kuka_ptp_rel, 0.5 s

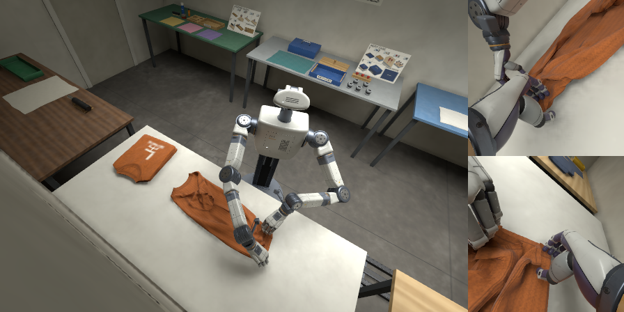R joints 71 3 -56 37 80 -67 -45, 703 7 18, -5 2 -100, 38 93 0, 40, tips 15 20 124, 21 74 125, 4 74 125, -12 75 122, -28 77 109. L joints 50 35 -61 111 42 -62 26, 538 33 18, 11 -9 -99, -75 64 -14, 36, tips 15 -22 124, 21 -72 125, 4 -72 125, -12 -73 122, -27 -75 109. Torso joints 611. Base. Camera 1033 -132 1183, -63 -9 -77, -22 97 7

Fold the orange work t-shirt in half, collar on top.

R: PTP_REL {A1 0.03, A2 0.00, A3 -0.01, A4 0.04, A5 -0.01, A6 -0.02, A7 0.06}
R: GRIP(29.6)
R: SET_thumb({thumb_x -0.1, thumb_y 4.4, thumb_z 0.3})
R: SET_index({index_x 0.0, index_y -5.1, index_z 0.0})
R: SET_middle({middle_x 0.0, middle_y -5.3, middle_z 0.2})
R: SET_ring({ring_x 0.0, ring_y -5.1, ring_z 0.0})
R: SET_little({little_x -0.1, little_y -6.2, little_z 0.0})
L: GRIP(25.9)
L: SET_thumb({thumb_x -0.4, thumb_y -5.4, thumb_z -0.2})
L: SET_index({index_x 0.0, index_y 4.2, index_z 0.0})
L: SET_middle({middle_x 0.0, middle_y 5.1, middle_z 0.0})
L: SET_ring({ring_x 0.0, ring_y 5.0, ring_z 0.0})
L: SET_little({little_x 0.1, little_y 4.1, little_z 0.0})
